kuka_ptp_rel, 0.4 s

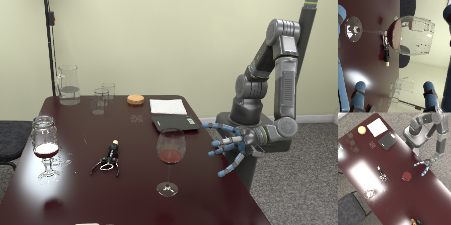R joints -87 27 -8 119 97 -68 8, 336 392 181, 95 -6 -31, 17 -72 67, 150, tips 0 -86 147, 86 0 146, 0 86 147, -86 0 147. Camera 700 1196 695, -22 -88 -41, -98 21 7

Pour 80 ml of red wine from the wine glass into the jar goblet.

END
